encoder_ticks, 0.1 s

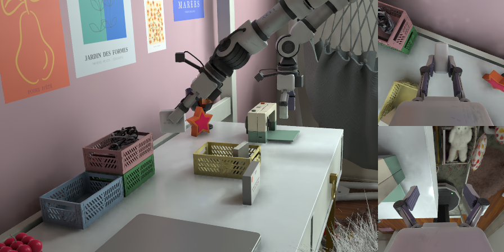R joints 108 -24 60 10 -47 16, 648 -23 792, 0 0 -100, 0 -100 0, 96. L joints 105 5 51 -50 -15 58, 857 358 875, 66 24 -71, 34 -94 0, 28. Torso joints 608. Camera 354 1350 1151, 41 -87 -27, -91 -41 -5
3282,1778,2734,2163,1513,2228,96,3247,2109,2632,1483,1877,2710,28,608

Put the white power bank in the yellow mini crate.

3283,1777,2735,2163,1513,2228,96,3257,2095,2656,1335,1797,2954,23,608
